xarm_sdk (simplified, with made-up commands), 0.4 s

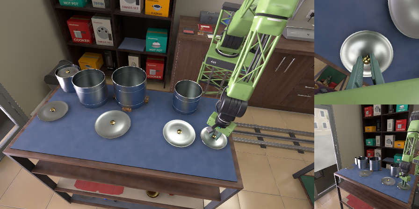R 762 65 913, 0 0 -100, -30 -95 0, 18. Base. Camera 1305 -52 1610, -65 -24 -72, -40 91 6
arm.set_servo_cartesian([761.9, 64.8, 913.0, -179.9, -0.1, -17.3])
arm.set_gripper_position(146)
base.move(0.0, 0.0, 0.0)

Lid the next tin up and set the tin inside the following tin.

arm.set_servo_cartesian([763.6, 65.0, 933.3, -180.0, -0.2, -17.3])
arm.set_gripper_position(4)
base.move(0.0, -0.2, 0.0)
